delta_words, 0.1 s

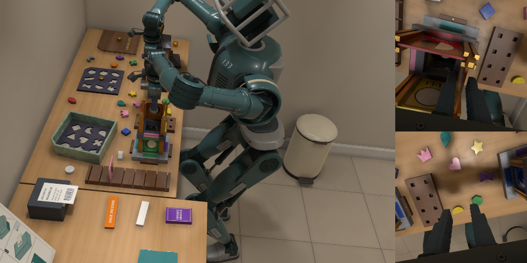R -78 1008 1484, 0 100 1, 3 -1 100, 26. L -43 1026 1253, 1 100 0, 3 0 100, 15. Base. Camera 1223, 8 67 74, 99 -12 0

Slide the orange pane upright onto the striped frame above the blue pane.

R right 0 L right 0 open 6 B500500500
